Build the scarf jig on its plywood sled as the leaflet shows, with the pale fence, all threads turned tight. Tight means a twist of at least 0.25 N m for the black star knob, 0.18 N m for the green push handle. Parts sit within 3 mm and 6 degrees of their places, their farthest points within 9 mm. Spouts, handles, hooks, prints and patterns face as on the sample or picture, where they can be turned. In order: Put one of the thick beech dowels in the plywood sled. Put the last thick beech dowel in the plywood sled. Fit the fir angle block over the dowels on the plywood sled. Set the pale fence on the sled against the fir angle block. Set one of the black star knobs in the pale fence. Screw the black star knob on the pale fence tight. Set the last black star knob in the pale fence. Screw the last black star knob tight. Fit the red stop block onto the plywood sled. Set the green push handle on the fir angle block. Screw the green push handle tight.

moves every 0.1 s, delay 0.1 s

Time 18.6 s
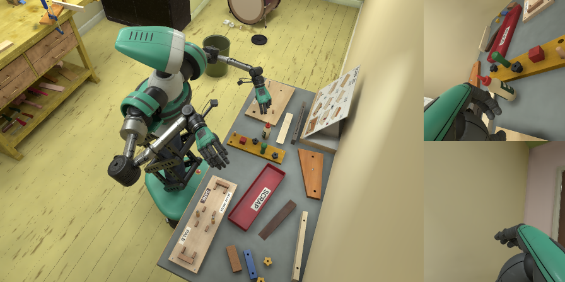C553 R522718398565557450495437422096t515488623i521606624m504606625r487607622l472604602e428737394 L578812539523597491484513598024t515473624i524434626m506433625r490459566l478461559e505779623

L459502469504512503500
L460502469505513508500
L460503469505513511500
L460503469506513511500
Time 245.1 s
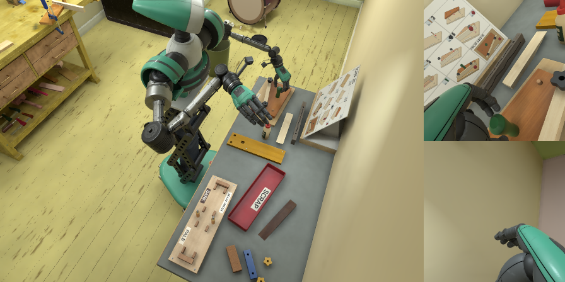C553 R555686420567557453500437422096t515488623i521606624m504606625r487607622l472604602e462709412 L610810584498600500426499568039t516480625i524426626m506427625r490460564l478460556e524751642

L501498500500445499500r500500502
L501499500501444499500t499499500l501500501
L501499500501443499500
L501499499501443500500l500500501
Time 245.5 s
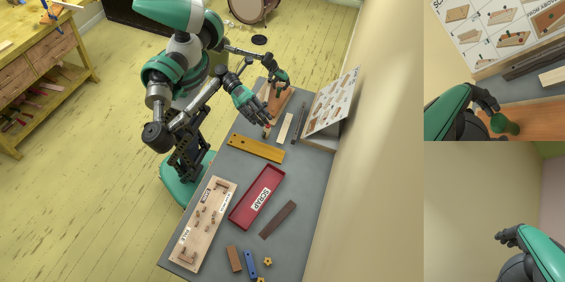C553 R555686420567557453500437422096t515488623i521606624m504606625r487607622l472604602e462709412 L610810585499600499400499495039t515480625i524426626m506427625r490460566l479460558e514766631

L501499499501443500500
L501499499502443500500l500501501
L500499499502444500500
L500499498501450500500
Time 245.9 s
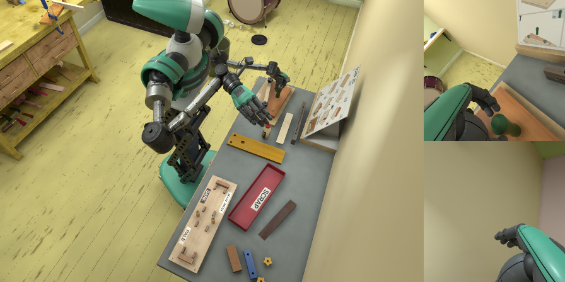C553 R555686419567557453500437422096t515488623i521606624m504606625r487607622l472604602e462709412 L611810585500600499435499424038t515480625i524426626m506427625r490460566l478461559e518777608

L500499498501458500500
L500499499501470501500e521495477
L500499499501482501500
L500500500500491500500
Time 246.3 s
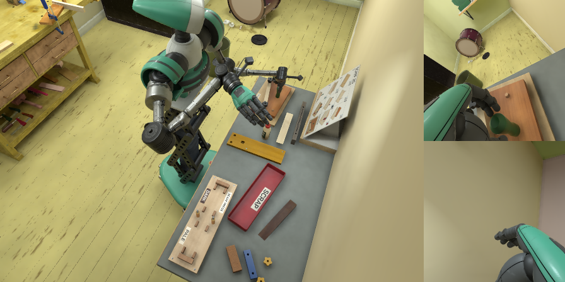C553 R555686419567557453500437422096t515488623i521606624m504606625r487607622l472604602e462709412 L611809584500600500483500401038t515480625i524426626m506427625r490460566l479461560e528777591

hold
L500499500500499500500
L500499500
Lt500498500i500502500m500501500
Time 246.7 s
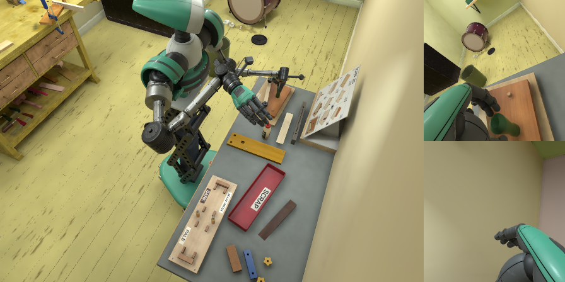C553 R555686420567557453500437422096t515488623i521606624m504606625r487607622l472604602e462709412 L611809584500600499488500401038t515480625i524426626m506427625r490460566l479461560e530776590

L500500500500501500500t500492500i500508500m500506500
L500500501500502500500t500487500i500513500m500512500
L499500501500506500500i500512500m500512500
L499500500500511500500t501495498i500501499m500500499
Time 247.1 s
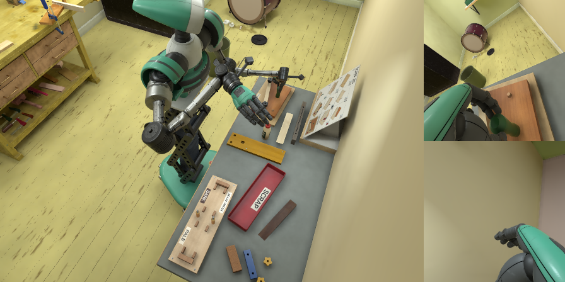C553 R555686419567557453500437422096t515488623i521606624m504606625r487607622l472604602e462709412 L611810584500600500487500401028t515475625i524432626m506432626r490460566l479461560e530777590

L500501500500523501500t501487495i499503497m500501497r500500497l501499498e489502524
L500501500500538501500t501481493i498506496m500504496
L500500501500548500500t501483495r500500497l501500497
L500499501500551499500i499509498m500507498r500500497l500500497
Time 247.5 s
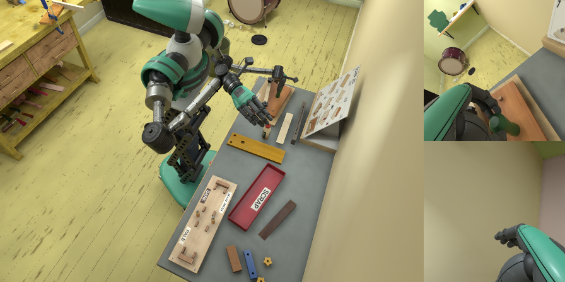C553 R555686419567557453500437422096t515488623i521606624m504606625r487607622l472604602e462709412 L611810584499600500448499415026t516473624i524432625m506432624r490460563l479460558e525777599

L500499501500551499500t500484496r500500497e479486553
L500499501499551500500r500500497l500500498
L500499501499551500500r500500497l501499498
L501499501499551500500
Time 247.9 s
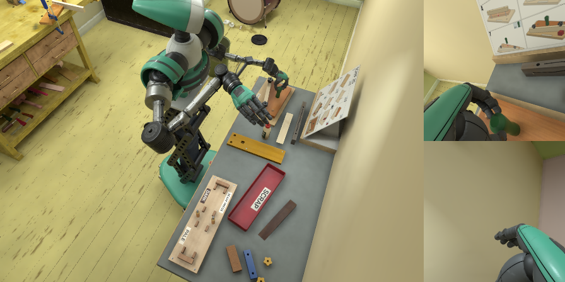C553 R555686420568557453500437422096t515488623i521606624m504606625r487607622l472604602e462709412 L611810584499600500407499463026t516473624i524432625m506432625r490460560l479461555e516772620

L501499500499551500500r500499497l500499498
L500500500499551500500
L500500500499551499500
L501500500499551500500r499499499l500499499
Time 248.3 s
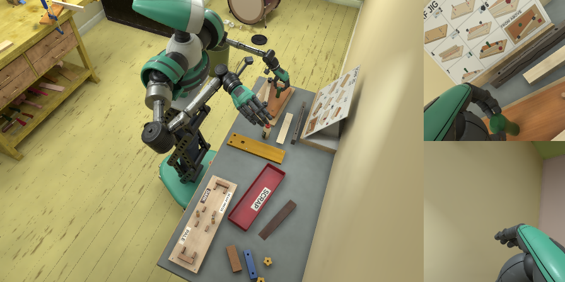C553 R555686420568557453500437422096t515488623i521606624m504606625r487607622l472604602e462709412 L610810585499600500410499543026t515473624i524432625m506432625r490459557l479459552e517759638

L501500500499550500500e528477507
L501500501499550500500
L501500500499550500500t501483495r500498499
L501500500499551500500
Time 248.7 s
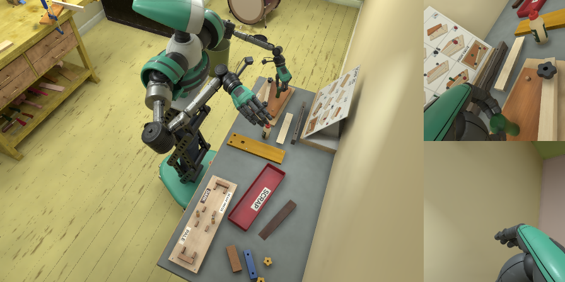C553 R555686420567557453500437422096t515488623i521606624m504606625r487607622l472604602e462709412 L611810585499600500461499592026t515473624i524433625m506432625r490458556l478458551e528748642

L500500499499551500500
L500500499500551501500
L500500499500547501500
L500500498500540501500
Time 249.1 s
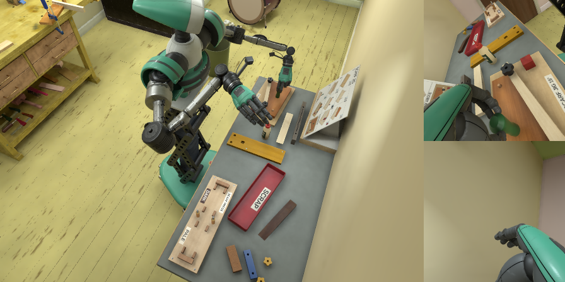C553 R555686420567557453500437422096t515488623i521606624m504606625r487607622l472604602e462709412 L611810585500600500524500597026t515473624i524433625m506432625r490457556l478458551e542750631

L500500498501530500500
L499500499501519500500
L499500499501510500500
hold
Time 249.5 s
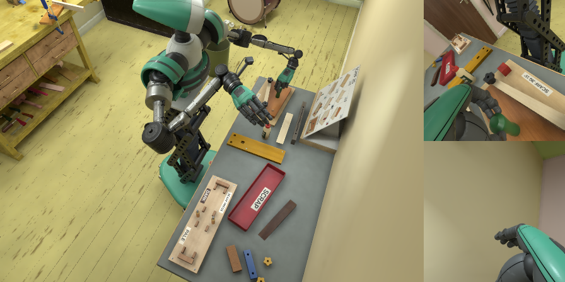C553 R555686420567557453500437422096t515488623i521606624m504606625r487607622l472604602e462709412 L611810585500600500563500577026t515473624i524433625m506432625r490457556l478458551e552749622

hold
L500499499500499500500t501485496i499508498m500506498
L500498499500496500500t500493498i499503499m500503499
L500498499500489500500t500501500i500499500m500499500
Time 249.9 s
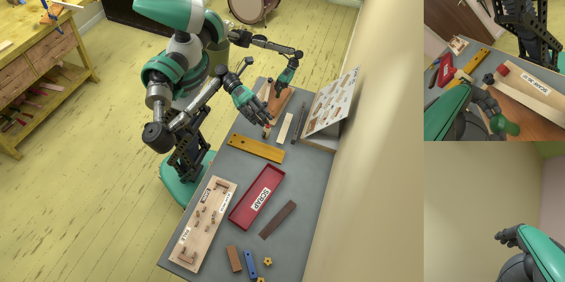C553 R555686420567557453500437422096t515488623i521606624m504606625r487607622l472604602e462709412 L611810585500600500565500576026t515473624i524433625m506432625r490457556l478458551e552749621

L499499500500481500500
L499499500500465500500t500501500i500498500m500498500
L500499501500451500500t501501500i500497500m500498500
L499499501500444500500t501503500i500496500m500496500
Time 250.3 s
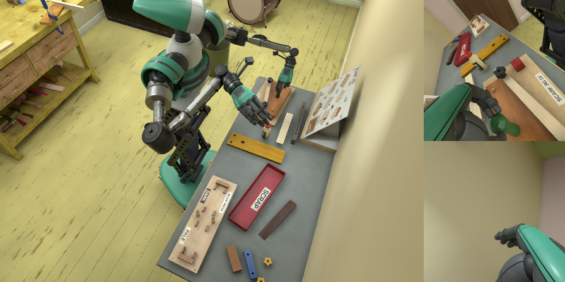C553 R555686419567557453500437422096t515488623i521606624m504606625r487607622l472604602e462709412 L611810584499600501532500595031t514476624i524431625m506430625r490457556l478458551e547750627

L499499501500443500500t501503500m500498500
L499500501500444499500t500503500m500498500r500501502l500501502
L499500499499447499500r500502506l500501503e464503517
L499500498499448499500r500501504e461525498
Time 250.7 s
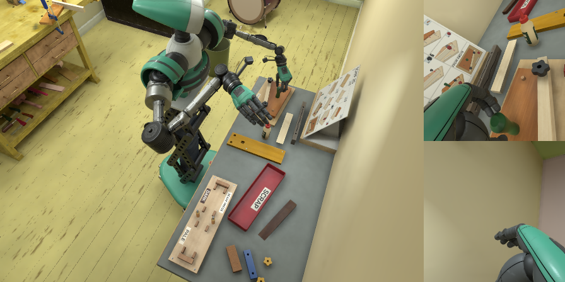C553 R555686420567557453500437422096t515488623i521606624m504606625r487607622l472604602e462709412 L611810585498600501454499589037t515479624i524427625m506427625r490457557l478459552e531747642

L500500500500447499500i499499500r500503504l501502505e464536485
L501500501501445499500r500502504l501501504
L501500501501444500500l501501504
L501499500501444499500r500500502l500500502
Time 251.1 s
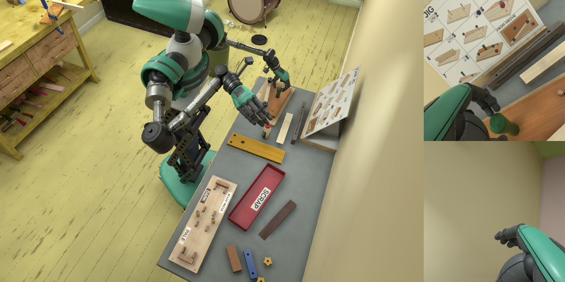C553 R555686420567557453500437422096t515488623i521606624m504606625r487607622l472604602e462709412 L610810585498600499405499532038t515480624i524426625m506427625r490460563l479461558e516759638

L501500500501444499500r500500502
L500500499501443500500l500500501
L500500499501443501500r500499501
L500499498502444501500
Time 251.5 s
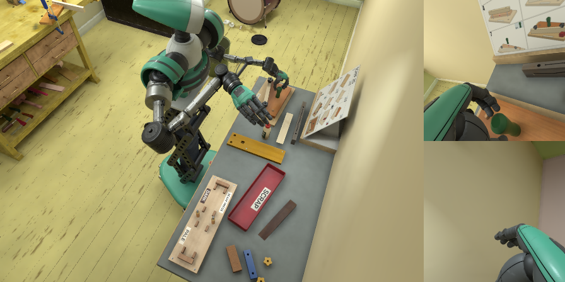C553 R555686420567557453500437422096t515488623i521606624m504606625r487607622l472604602e462709412 L611810585500600498412499453038t515480624i523426625m506427625r490460565l479461559e514774618

L500500498502445501500
L500499498501451501500
L500499498501460501500e526496466
L500499499501472501500
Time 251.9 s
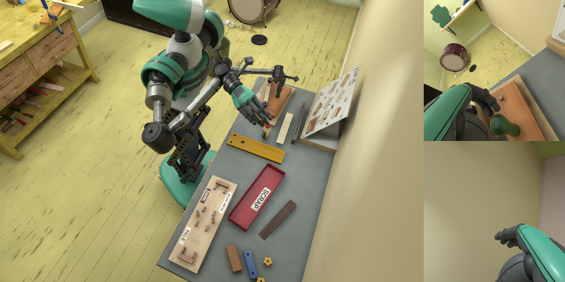C553 R555686419567557453500437422096t515488623i521606624m504606625r487607622l472604602e462709412 L611810584500600498460499409038t515480624i523426625m506427625r490460566l479461560e524778595

L500500500501482500500
L499500500501491500500
hold
L500499499
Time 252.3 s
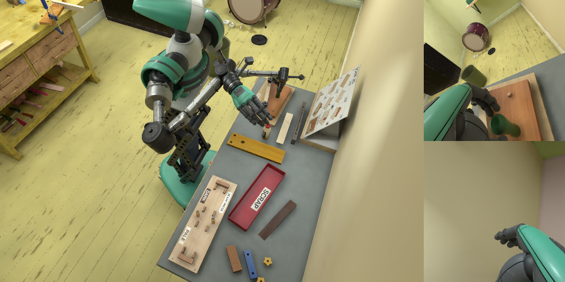C553 R555686420567557453500437422096t515488623i521606624m504606625r487607622l472604602e462709412 L611810584500600500488500401038t515480624i523426625m506427625r490460566l479461560e529777589

hold
Lt500498500i500501500m500501500
Lt500493500i500507500m500506500
L500500500499502500500t500488500i500511500m500511500
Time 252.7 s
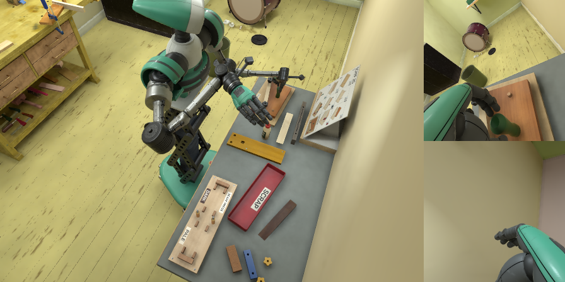C553 R555686419567557453500437422096t515488623i521606624m504606625r487607622l472604602e462709412 L611810584500600500489500401037t515479624i523427625m506427625r490460566l479461560e530777589

L500500500499506500500t500489500i500511500m500511500e498500509
L500500500500512500500t501493498i500502499m500502499l500500499
L500501500500527500500t502481493i499506497m499506496r500500497l500500497
L500501500500543501500t503470488i498511496m499512494l501500497
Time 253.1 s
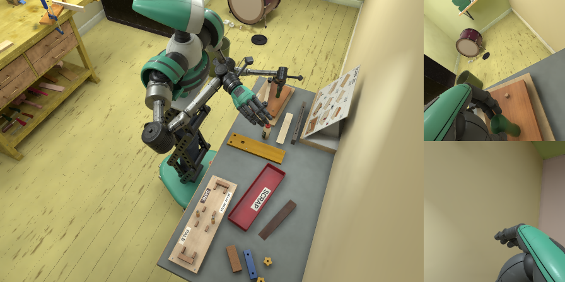C553 R555686420567557453500437422096t515488623i521606624m504606625r487607622l472604602e462709412 L611810584500600499476500403027t515474625i524432626m507432626r490460566l479461559e528777592

L500499501500542500500i498513496r500500497
L500499501500530499500t502471489i498515496m500514495r500500497l501499498
L500499501500522499500l501500498
L500499500500519500500r500500497l500500498
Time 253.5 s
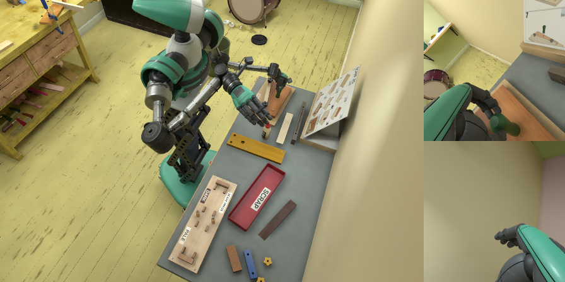C553 R555686420567557453500437422096t515488623i521606624m504606625r487607622l472604602e462709412 L611810584500600500433499425025t516472624i524432625m506432625r490460562l479461556e520777605

L501499500500519500500r500500497l500500498e494494522
L501500500500520500500
L500500501500531500500t502471489r500499497l500499498
L500500501499544500500
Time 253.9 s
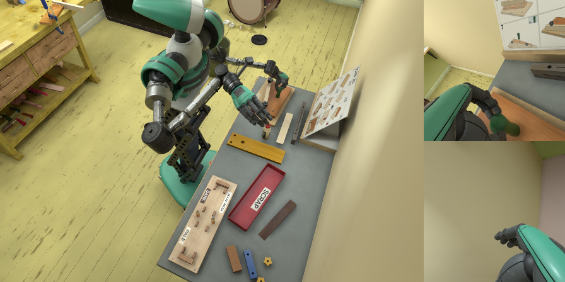C553 R555686419567557453500437422096t515488623i521606624m504606625r487607622l472604602e462709412 L611810584499600500415500447025t515472624i524433625m506432625r490460559l479460553e517775614

L500500501499542500500
L500499501499530500500r499499499l500499499
L500500500500500500500
hold
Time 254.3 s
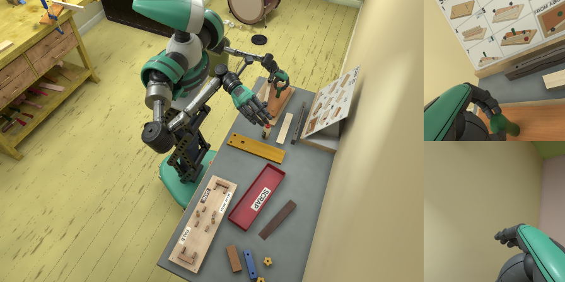C553 R555686420567557453500437422096t515488623i521606624m504606625r487607622l472604602e462709412 L611810585499600500400499500025t515472624i524433625m506432625r490458557l478459552e514768629

Lr500498499
hold
hold
L500500500500502500500
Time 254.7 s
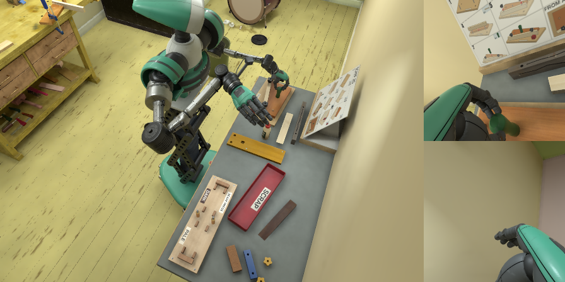C553 R555686419567557453500437422096t515488623i521606624m504606625r487607622l472604602e462709412 L611810584499600500401499490025t514472624i524433625m506432625r490457556l478459551e514769626

L500501500500513500500t504468487i497516494m499516493
L500501500500522500500m499517493
L500501500500517500500i498516495
L501501500500507500500
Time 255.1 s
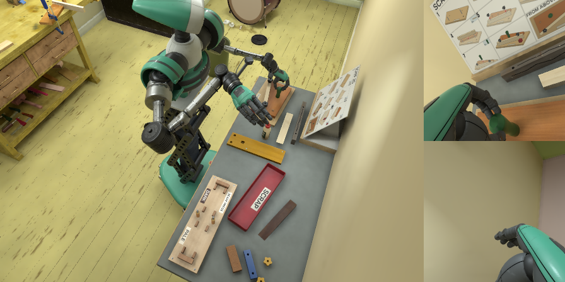C553 R555686419568557453500437422096t515488623i521606624m504606625r487607622l472604602e462709412 L611810584500600500400500509025t514472624i523433625m505433625r490457556l478459551e514766630

hold
hold
L501502499500512500500
L501503499500522500500
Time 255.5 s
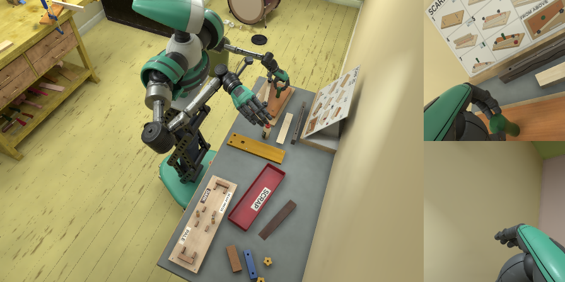C553 R555686420567557453500437422096t515488623i521606624m504606625r487607622l472604602e462709412 L611810584500600500401500514024t514472624i524433625m505433625r490457556l478459551e514765632

L500502500500517500500
Lt505467486
hold
hold
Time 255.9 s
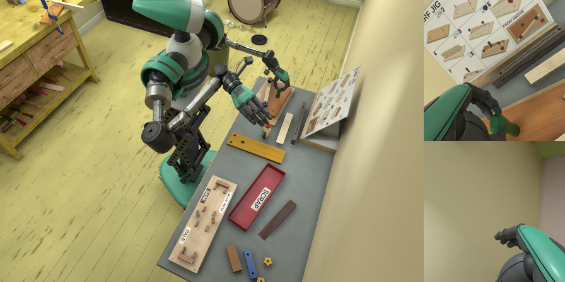C553 R555686420567557453500437422096t515488623i521606624m504606625r487607622l472604602e462709412 L611810584500600500406500533024t514473624i524434625m505433625r490457556l478459551e516760637

L501502499500513501500
L501502499500523501500
L501502500500518500500
hold
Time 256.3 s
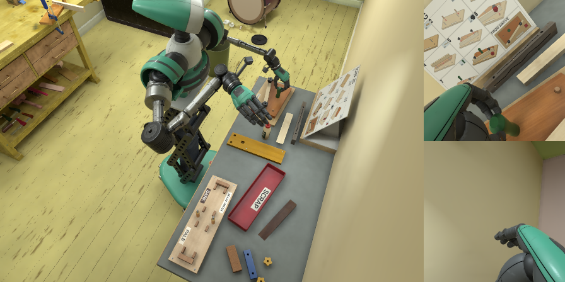C553 R555686420568557453500437422096t515488623i521606624m504606625r487607622l472604602e462709412 L611810584499600500414499551024t515473624i524434625m505433624r490457556l478459551e519756640

hold
hold
L500502499500513501500
L501502499500524501500
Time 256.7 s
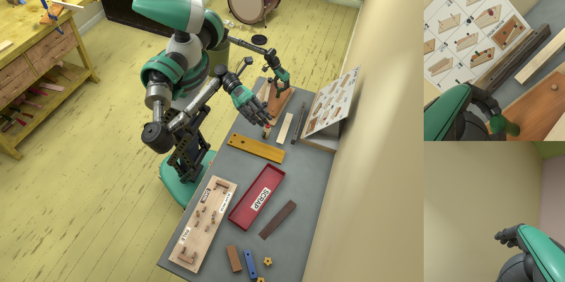C553 R555686420567557453500437422096t515488623i521606624m504606625r487607622l472604602e462709412 L611810584500600500415500553024t515473624i524434625m505433624r490457556l478459551e519755641

L501502499500519500500
hold
Lt503466487m501514494
hold
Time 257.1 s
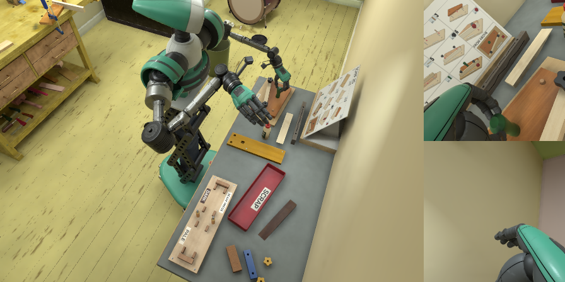C553 R555686420567557453500437422096t515488623i521606624m504606625r487607622l472604602e462709412 L611810584500600500430500571024t515473624i524434625m505434624r490457556l478459551e523751643

L500502499500502501500
L500502499500512501500
L500502499500522500500
L500502499500518500500
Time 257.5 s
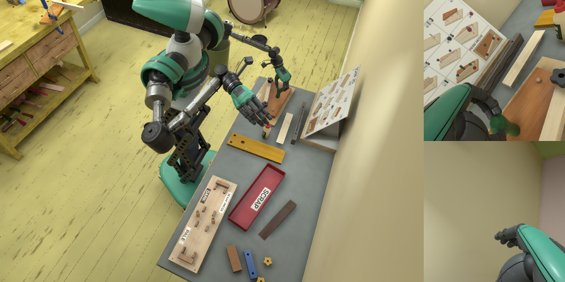C553 R555686420567557453500437422096t515488623i521606624m504606625r487607622l472604602e462709412 L611810584500600501438499578025t515473624i524434625m506433624r490457556l478459551e524750643

hold
hold
hold
L500500499500498501500t502482495i498508498m500508498
L501499500499495502500t501500500i500501500m500501500
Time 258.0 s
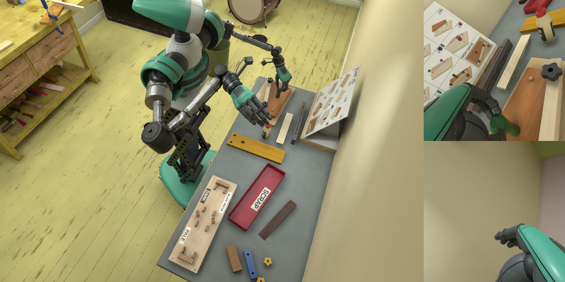C553 R555686420567557453500437422096t515488623i521606624m504606625r487607622l472604602e462709412 L611810584500600501447499585025t515473624i524434625m507433624r490457556l478459551e527749642

L501499500499489501500t500501500i500499500m500499500
L500499500500482500500t500501500i500498500m500498500
L499499500500472500500t500501500i500498500m500498500e486506501
L500499500500464500500t500501500i500497500m500497500
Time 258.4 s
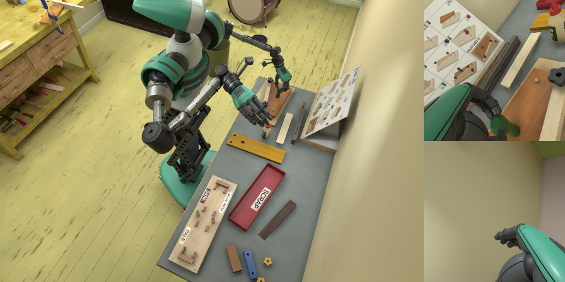C553 R555686419567557453500437422096t515488623i521606624m504606625r487607622l472604602e462709412 L611810584498600500435499576030t514476624i524433625m507432625r490457556l478459551e525749643

L500499500500460500500t501506500i500493500m500495500r500502504l500501502
L500500500500460500500t501504500r500501503l501502505e483530480
L500500500501461500500i499498500m500498500r500502507l500501504
L500500499501461500500r500501504
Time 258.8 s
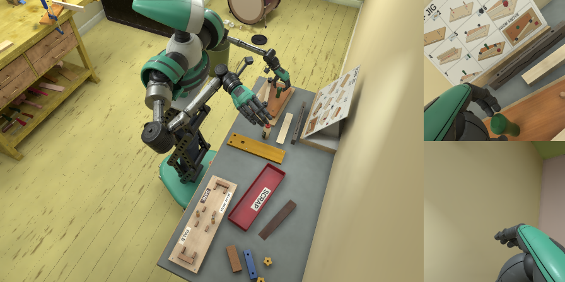C553 R555686420567557453500437422096t515488623i521606624m504606625r487607622l472604602e462709412 L611810585498600499405499532039t515480624i524426625m507427625r490458558l478460553e518757639

L500499499501462500500t500499500r500500503l500500502
L500500499501466500500r500500502
L500500499501475500500r500500502
L500500499500484500500r500500502l500500502
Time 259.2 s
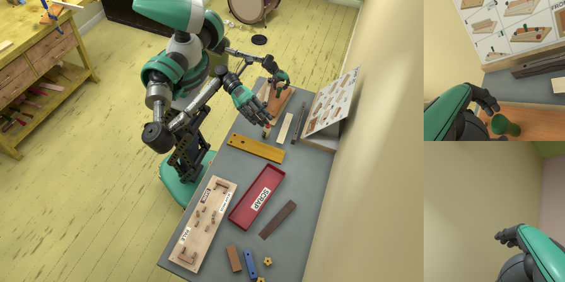C553 R555686419567557453500437422096t515488623i521606624m504606625r487607622l472604602e462709412 L611810584499600499402499479039t515480624i523427625m507426625r490459563l478460557e516769626

L500500500r500500502
L499500500500498500500
Lr500501501l501500501
L500500500
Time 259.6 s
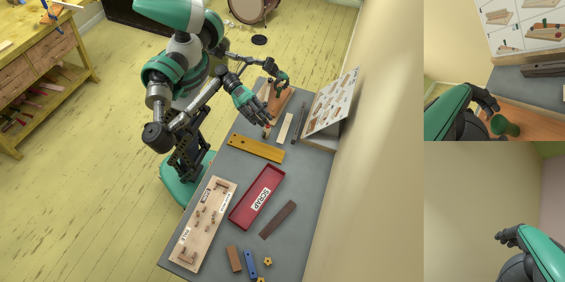C553 R555686420567557453500437422096t515488623i521606624m504606625r487607622l472604602e462709412 L611810584499600498406499465038t515480624i523427625m507426625r490459566l478460559e516771622

Lt500497500i500502500m500502500l501501501
L500500500501501500500t500492500i500507500m500508500
L500500500501502500500t500488500i500511500m500512500
L499500500500507500500t500492500i500511500m500511500
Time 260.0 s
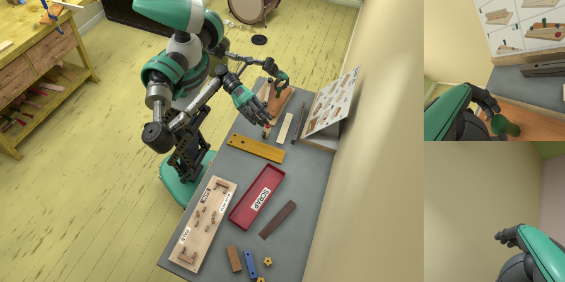C553 R555686419567557453500437422096t515488623i521606624m504606625r487607622l472604602e462709412 L611810584499600499406499465033t515477624i523429625m507429625r490460566l479461560e516771622

L500500500500511500500t501493498i500501499m499501499r500500499l500500499
L499501500500515501500t502480493i499506497m499505496r500500497l500500498
L499501500500517500500t503469488i498511495m499510494l501500497
L500500500500518500500i498513496m500512495r500500497
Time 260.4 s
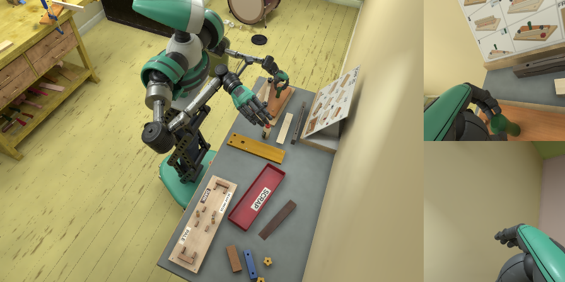C553 R555686420567557453500437422096t515488623i521606624m504606625r487607622l472604602e462709412 L611810584499600500402499482026t516473624i524432625m506433625r490460564l479461558e516769626

L501499500500520500500t501471489i498516495m500514494r500500497l501499497
L501499500499523500500r500500497
L501499500499525500500m500514495r500500497l500500498
L501499500500524500500r500500497l500500498
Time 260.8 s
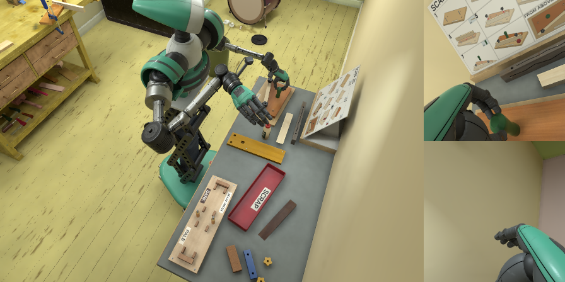C553 R555686420567557453500437422096t515488623i521606624m504606625r487607622l472604602e462709412 L611810584499600500400499508025t517473624i524432625m506433624r490460561l479460555e516764633

L500500500500494500500
Lt498471489r500499498l500499498
hold
hold
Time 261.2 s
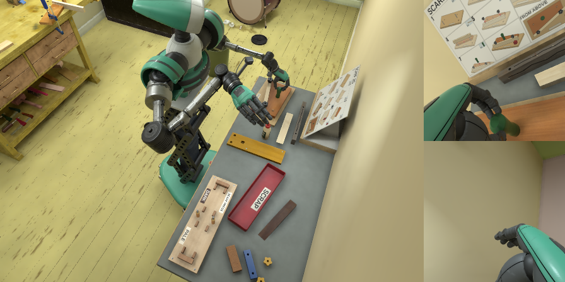C553 R555686419567557453500437422096t515488623i521606624m504606625r487607622l472604602e462709412 L611810584499600499401499513025t515473624i524433625m506433625r491460558l479460553e516762634

Lt502471489i497515496r499499499l500499499
L500500500500503500500t503468487i497516495m499516493
L500501500500515500500t503467487i497517495r500499499l500499499
L500501500500522500500r500499499
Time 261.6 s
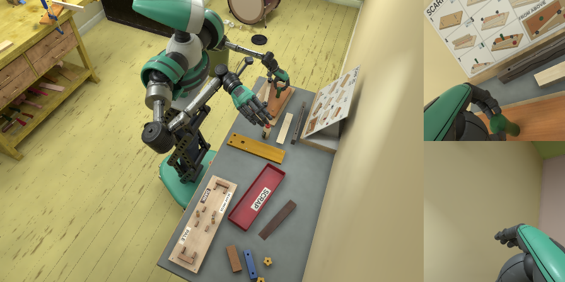C553 R555686420567557453500437422096t515488623i521606624m504606625r487607622l472604602e462709412 L611810584499600499401499517025t515473624i524433625m506433625r490459557l478459552e516762635

L500501500500515500500
Lr500499499
hold
L500501499t497467486m501514494
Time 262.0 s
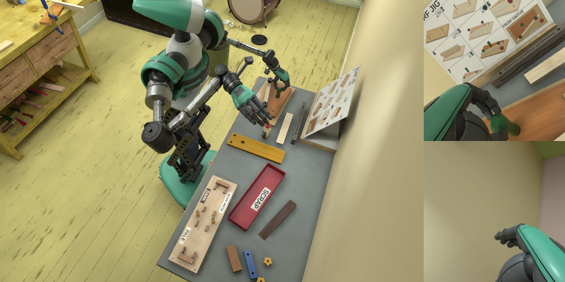C553 R555686420567557453500437422096t515488623i521606624m504606625r487607622l472604602e462709412 L611810585499600500406499534024t519473624i523432625m505434624r490458556l478458551e518757639

L500501499500502500500
L500502499500508500500
L500503499500512500500
hold
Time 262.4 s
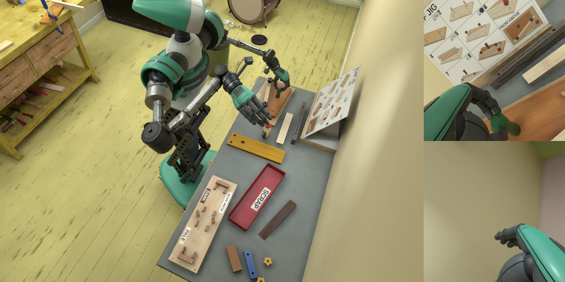C553 R555686420567557453500437422096t515488623i521606624m504606625r487607622l472604602e462709412 L611810585499600500408499540024t519473624i523432625m506434624r490457556l478458551e518756640

Lt496467486
hold
hold
L500503499500507501500
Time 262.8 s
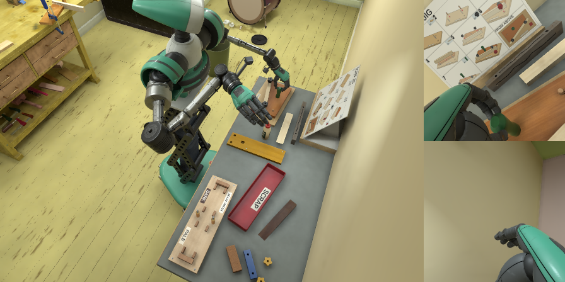C553 R555686420567557453500437422096t515488623i521606624m504606625r487607622l472604602e462709412 L611810585499600500410499544024t518473624i523433625m506434624r490457556l478458551e519755641

L500502499500511501500t495467486
L500502499500509500500
hold
hold
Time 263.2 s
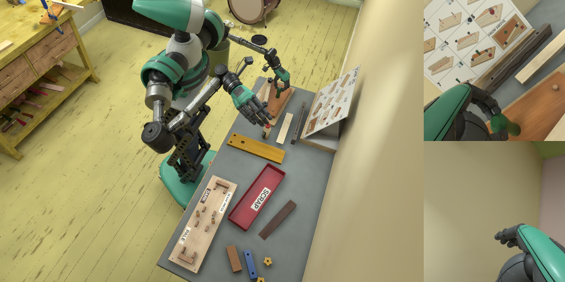C553 R555686420567557453500437422096t515488623i521606624m504606625r487607622l472604602e462709412 L611810585499600500415499552024t519473624i523433625m506434624r490457556l478458551e520752642

L500501499500500500500t496475491i499513496m500510496
L500500500t497491498i500505499m500504499
L500500500500500500500t500501500i500499500m500499500
L500499500t500501500m500499500
L500493500t499501500i500498500m500498500
